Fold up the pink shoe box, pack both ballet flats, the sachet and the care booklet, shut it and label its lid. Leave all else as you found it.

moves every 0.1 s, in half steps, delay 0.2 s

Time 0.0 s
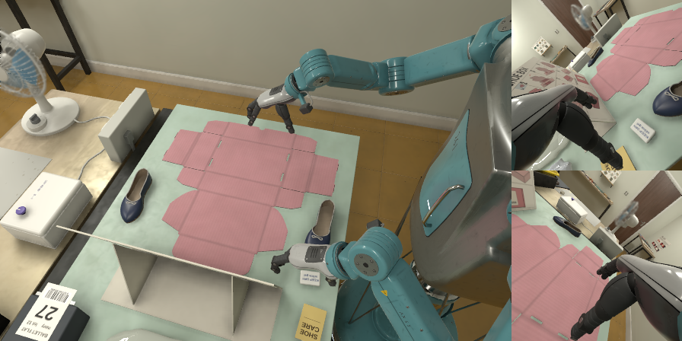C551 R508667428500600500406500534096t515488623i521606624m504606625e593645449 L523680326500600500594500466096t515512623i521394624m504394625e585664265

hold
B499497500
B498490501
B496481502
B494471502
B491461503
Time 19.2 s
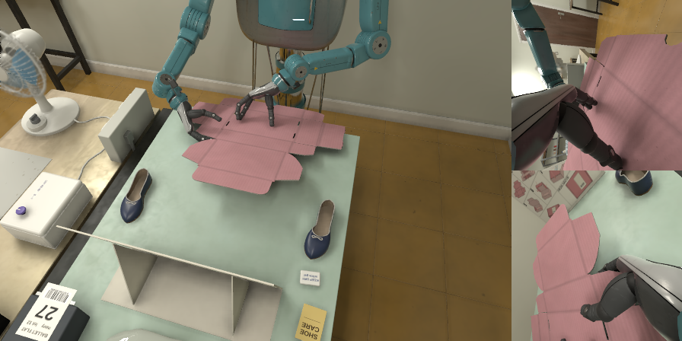C551 R464697457597518486477565428046t515517624i521580626m504576625e444656549 L496705475477574437596504471096t514514622i521398625m504396625e597663519

R515492517466490524500i501491499 L504526494t504494502i502497499
R519488521464490526500i501488499 Lt505493503i503495499
R522488528460492525500i500486499 Lt506492503
R522490532460494525500i500485499 Lt507491503i504495498
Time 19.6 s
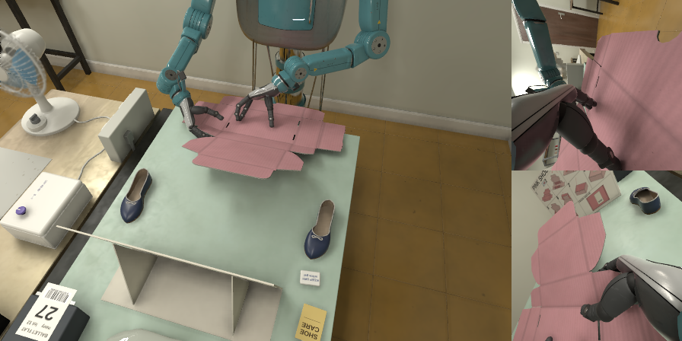C551 R465697460594531486472544414048t515517624i521584626m504576625e446659555 L496706475477574437595505471096t511515622i518399625m504396625e596664520

R522494534460494525500i500485499 Lt507491503i505496499
R520496535458494525500i500486499 Lt508491503
R519502537458496525500 Lt508491503i505499500
R517506541456498523500
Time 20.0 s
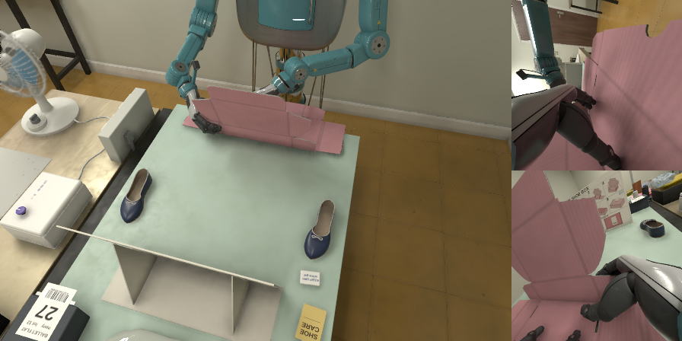C551 R468696466587544478470513406045t515517624i521576625m504577625e449665568 L496707474478574436596504471096t513513623i520394624m504396625e596664520

R517514545456500523500e530512562 Lt507492502
R515520543458500523500i500494498e522508558 Li503502501
R514520533471500516500i500495499e515504541 L502516498502500500500t507491502i502503501
R509516521483500509500i500497499e508502525 Li502504501
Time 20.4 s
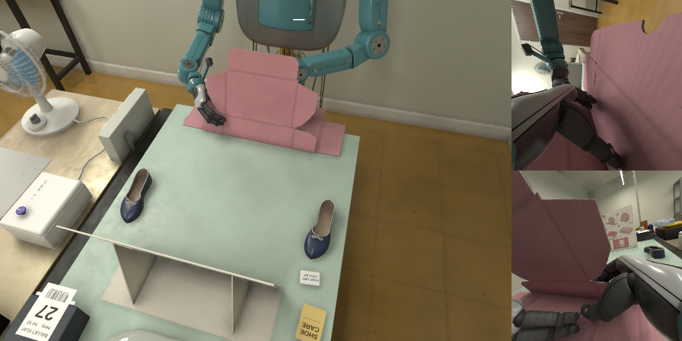C551 R471698475578550462471475408042t515517624i521572625m504576625e455668583 L496707474478574436596504471096t514512623i522392624m504396625e596663520

R505510512492500505500i500498499e503500514 Lt508491502
R503508510494500504500i500499499e499500512 Li502505502
Ri500499500 Lt508492502i501506502
R502506504i500499500 Lt508493501i501507502
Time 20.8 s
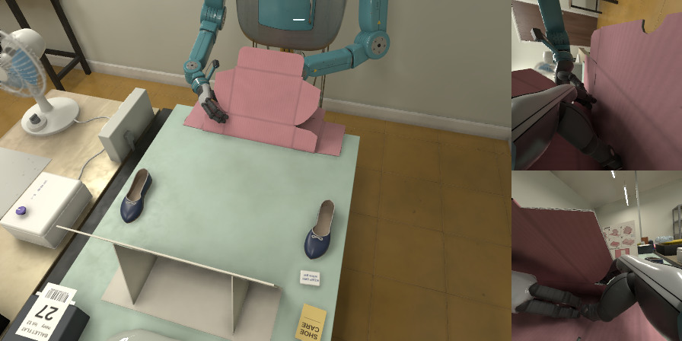C551 R472700477575551457473465410043t515517624i521572625m504578626e456668586 L496707474477574436596504471096t514512623i522392623m504396625e596664520

R502504502i500499500m500497499 Lt508494501i501507502
Ri500499500 Li501507502
Ri500501500m500496499 Lt508495501i501508502
hold
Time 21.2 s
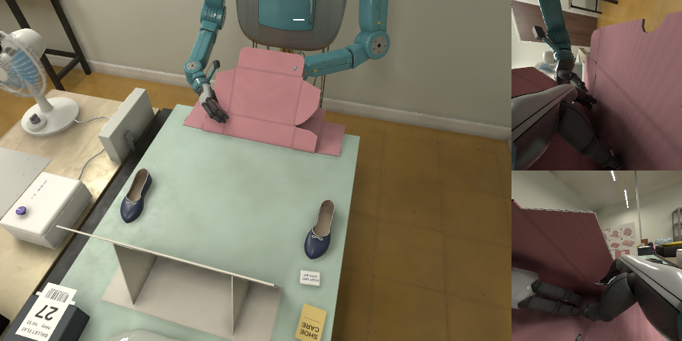C551 R472701478575551457473464411044t515517624i521575625m504579625e456668587 L496707474477573436596504471096t514511623i521395624m504396625e596664520

Rm500495499 Li501508502
Ri500501500 Li501510503
Rm500494499 Li501512503
Ri500501500 Lt509496500i501513503
Lt509496501i501512503
Rm500493499 Lt510496500i501513503
R498498494508498497500 Lt507496501i501513503
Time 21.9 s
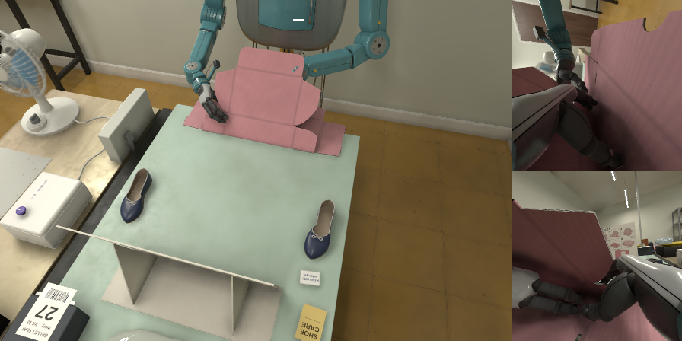C551 R472701478575551457473464411045t515517624i521576625m504578625e456668587 L496707474477573436596505471096t515510623i521399625m504396625e596664520

R492484473525496486500 Lt507495501i501511502
R481474457542496475500 Lt506495501
R465476454550498469500 Lt505495501i502509501
R453488461550500469500 Lt507495501i503509501
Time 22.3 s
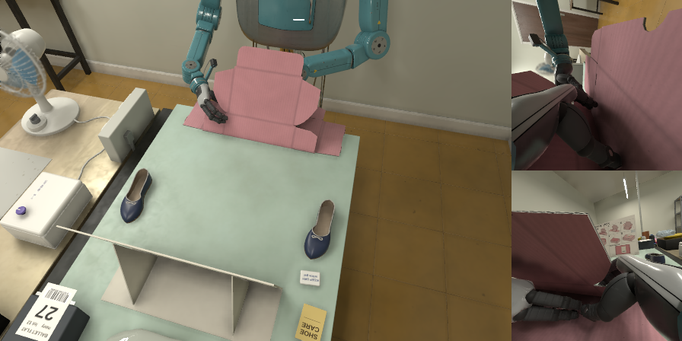C551 R471697473580549466472481406043t515517624i521576625m504574625e448666582 L495707474476573436595505470096t514511622i520403626m504396625e596663519

R440498468550502469500m500499499 Lt502495501i503509502
R434502473546504471500
R425502485534504478500m500501500 Lt503496500
R418502498521502487500m500503501 Lt505498500i504508501
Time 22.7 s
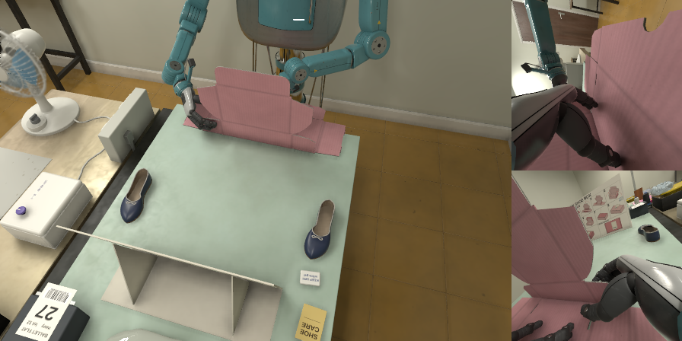C551 R462696468589541480471516406042t515517624i521576625m504573624e439662572 L496707474476573436595505471094t513509623i520404627m504396625e596664520

R413500510508500495500m500503501 L506516498t507499500i504507501
R424498529492500501500 L506508498506500494500
R460494559465500512500 L506494496515500491500
R494490592445500518500m500501500 L507484492529500488500e491480459
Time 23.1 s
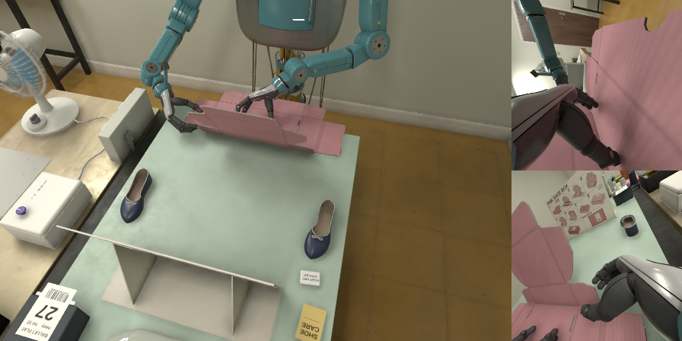C551 R443695469592535483472528408044t515517624i521576625m504576625e431655565 L495707474476574437595506471093t514508623i521404627m504396625e596663519

R514486615435500520500 L509486487545502481500t502500501i502506501e480468438
R528488622433500519500 L509490479558502478500t497503501i500495499
R544496619435500520500 L510496475564502474500i498488498
R562502613435500520500 L508498476564500476500t497502500i498487497
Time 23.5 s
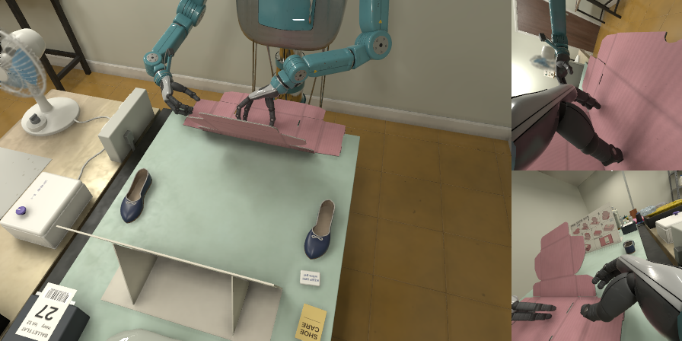C551 R443693487587538470471490405044t515517624i521576625m504576625e436661583 L497705473484588456596503471089t519507623i524411628m504396625e595660512

R579508606433498519500 L505500480560500478500i498492498
R590512596433498517500e583508546 L505506486547502483500
R596520589435498518500e556498538 L503514492527502490500
R597530577439498518500e547500517 L500520498508500497500
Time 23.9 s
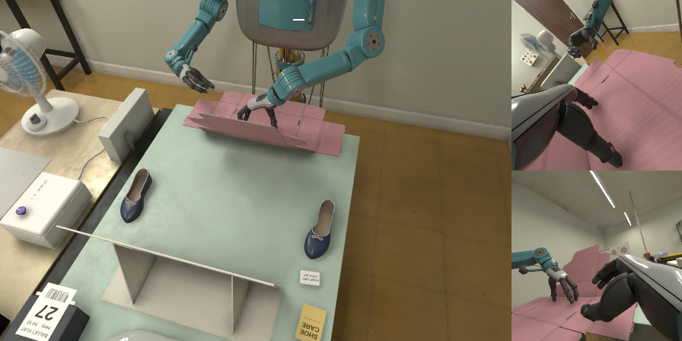C551 R456693509582532453476444420044t515517624i521576625m504577625e456666602 L499705470499600498596500471096t515510624i521398626m504396625e583651499

R590544556449500515500e543508485 L500520500
R578558529465500510500 L502522500
R554560500482498505500
R534550476 Lm499497502
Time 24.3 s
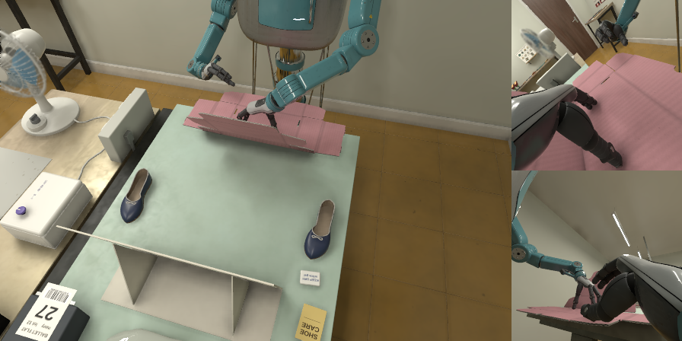C551 R476702523579520441484415450044t515517624i521576625m504577625e468667603 L499707469499600505596502471096t515510624i521396625m505397624e578648497

R519528459
R515510453
R511502451 L504520502m498496501
R509500459 Lm498495501
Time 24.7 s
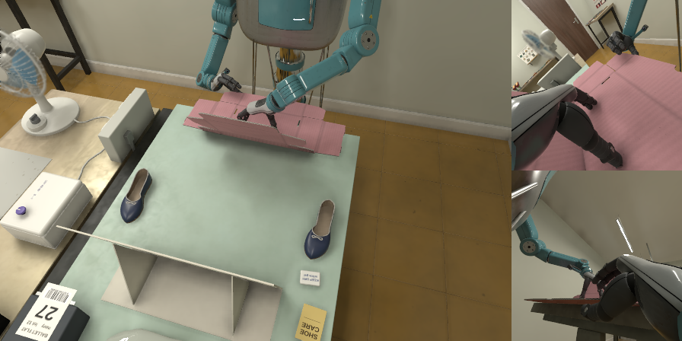C551 R481708518579518442485413453044t515517624i521576625m504577625e468669594 L499707469499600505596503470096t515511623i521396625m505398625e578648497

R506502476
Lm498494501
hold
hold
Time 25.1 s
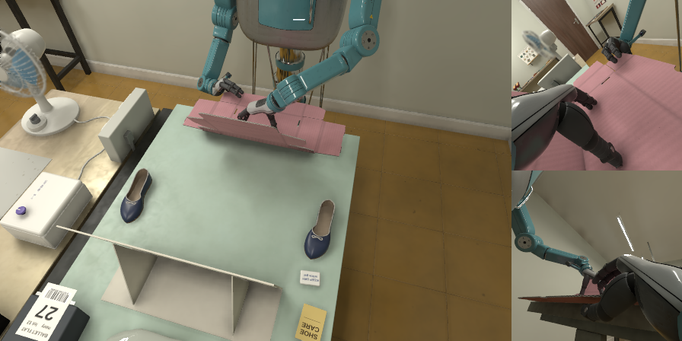C551 R483708512579519442486413452044t515517624i521576625m504577625e468670588 L499707469498600505595503470096t515511624i521396625m505397625e578648497

R498500498 Lm498493501
R498498498502500498500
R500486498516502497500
R500466498532506494500e524490586 Lm497492500
R501454492543508491500e519484598
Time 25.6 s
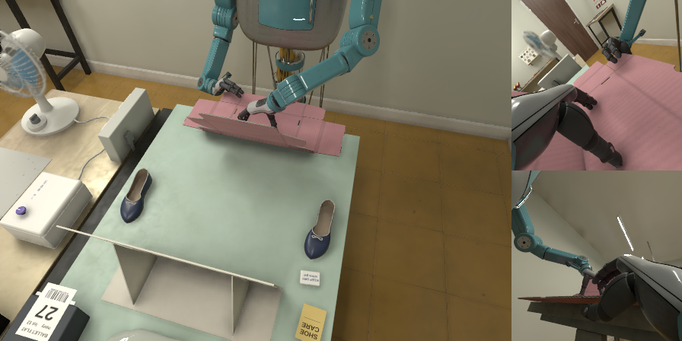C551 R483707511579521443485415449044t515517624i521576625m504577625e470670591 L499707469498600505595503470096t515510624i521396625m505397626e579648497

R497450484545508489500e506480583
R494454472547508489500t502502500
R492460463547506491500t504504500 Lm498492500
R491468457547506491500t504507500 Lm498492500
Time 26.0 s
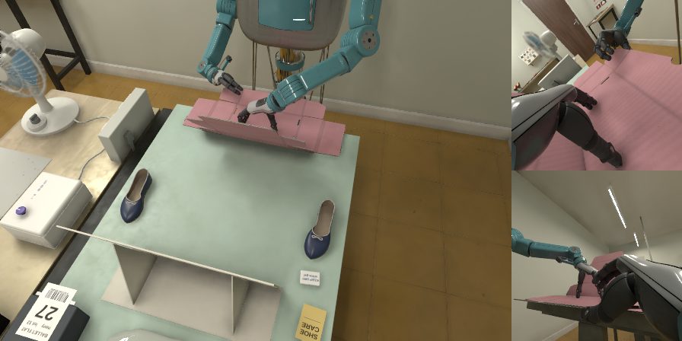C551 R483699509578534448478437426049t512512624i521576625m504577625e471666608 L499706469498600505595503470096t515510624i521396625m504396626e579648497

R489474451547506491500t505509500 Lm498492499
R490480447547506491500t505510500
R490486445545504491500t505512500
R488496443543504491500t505512500
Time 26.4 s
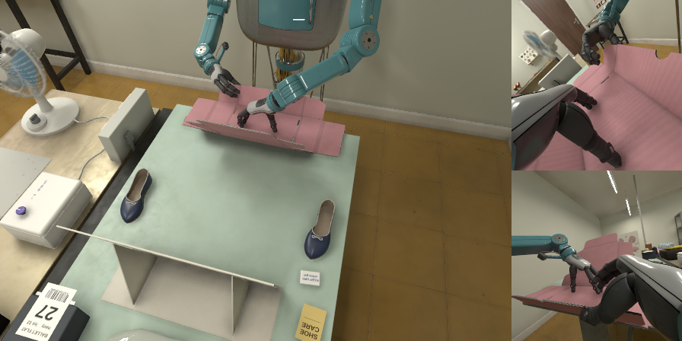C551 R481694501579546459473467410050t513512624i521576625m504577625e455663610 L499707469499600505596503471096t514510624i521396625m503394625e578648497

R484506441545504493500t506512499e429492431 Lt502501499
R480518437544504495500t505511499e469504424 Lm501496500
R480532435544502495500t504510499 Lm501497500
R484532447534502496500 Lt502501500m502498501
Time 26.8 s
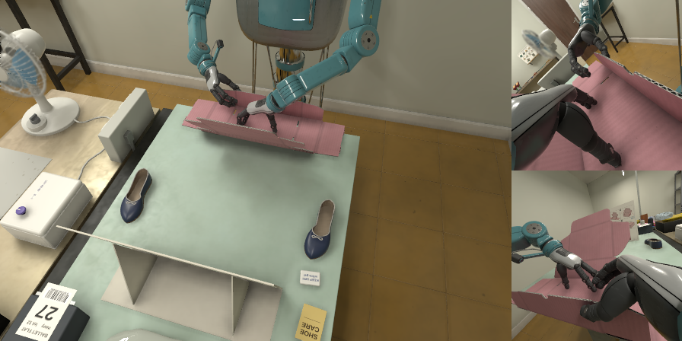C551 R479696490581552473470497405044t516517624i521576625m504577625e440661597 L499707469499600505596502471096t514510623i521396625m502392625e578648497

R488526465518502499500 Lt502499500m502499501
R491518481508500503500t501508499 Lm502499501
R493514487504500504500t499507499 Lt502498500m502500501
R495514488 Lm502501501
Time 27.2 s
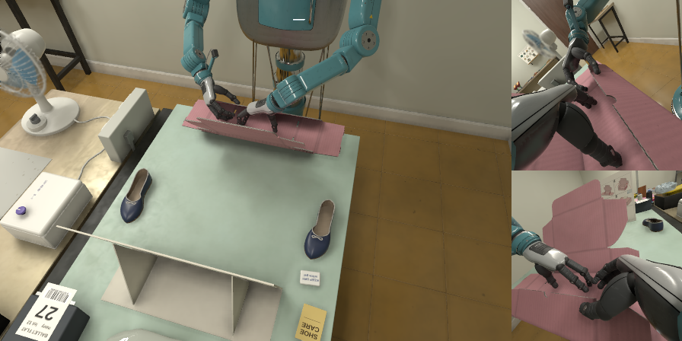C551 R477700484582554482471513405043t519518625i521576625m504577625e439662587 L499707469499600505596503471096t515510623i521396625m503392625e578648497

Rt497508499 Lt502497501
Rt495510499 Lt502496501m503502502
Rt494511499 Lm503502502
Rt493511499 Lm503503502
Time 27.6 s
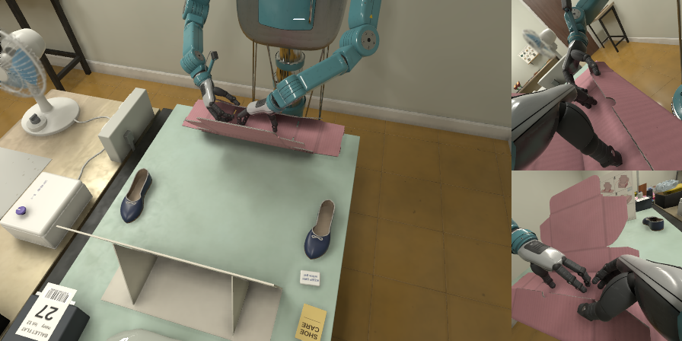C551 R477701483582555482470514406046t520515625i521576625m504577625e440663586 L499707469499600504596503471096t517508623i521396625m503393625e578648497

Rt493512499 Lt500497501
Rt492512498 Lm503504501
Rt492513498
Rt492513498 Lm503505501
Rt491513498
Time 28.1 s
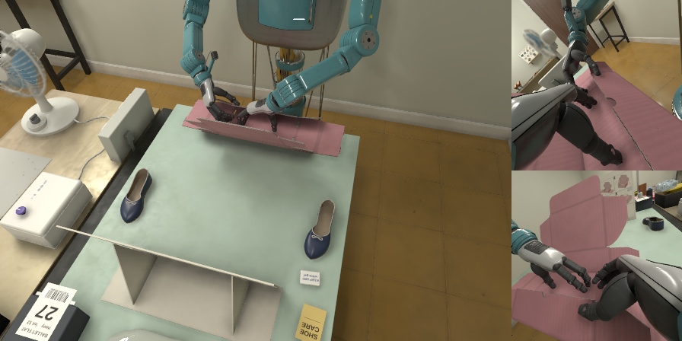C551 R477701483582555482470514406046t518516625i521576625m504577625e440663586 L499707469499600504596502472096t517508623i521396625m503393625e578648497

R496506500498500502500 Lt499497500m503505502
R503490520488500501500 Lm503506502
R507476543474500498500t491513497
R510472559462500493500t493509498
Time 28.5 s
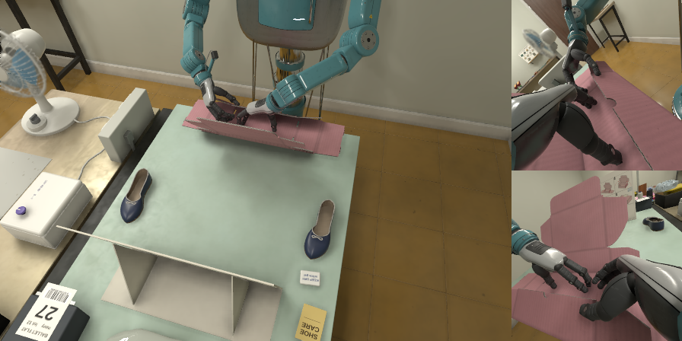C551 R477700483582554482470513405043t516518625i521576625m504577625e440663586 L499707469499600504596502472096t516508623i521396625m504393625e578648497

R506480565457500491500t497504499e525496580 Lm503507502
R493496566459498491500t499500500e559508572 Lm503507502
R484506565462498491500t501497500i500501500e576512557 L508518507t498498501m503507502
R464508560474498492500t501489501i500507500m500506500 L507508509500502494500
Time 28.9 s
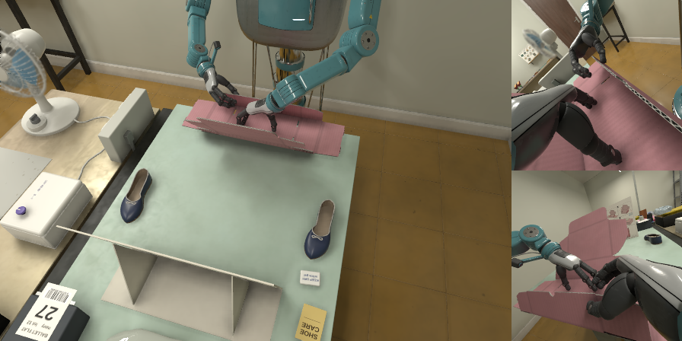C551 R479695496585542468471487405034t509527623i521576625m504577625e445662604 L499707469499600505596503472096t516508623i521396625m504394625e578649497

R444506552t503481501i500512500m500512500 L513498511500504496500t499493503i500502501m502506501
R413502540504500500500t504482501 L529494514t500495501i500504500m500505500
R390498521512500503500t504489501 L547492515496502496500t500497500i500504500m498503499
R392504473516500503500t503495500 L563494516494502498500t500500499i500504500m498503499
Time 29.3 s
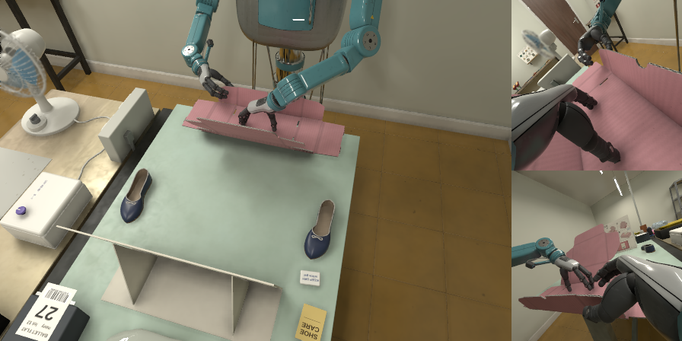C551 R467695507586537464470479407061t512510624i521586625m504587625e448661611 L501706471500600505595502470088t515503625i521399626m506400626e582649498

R411516422518500505500 L565500518494502498500t500498500i500503501m499501500
R438524387518502505500 L543512511t501485501i500511501m500505500
R454526375518502505500 L518522503t500498500i500501500m500501500
R466524381518502507500e471492374 L502522500t500493500i500504500m500504500
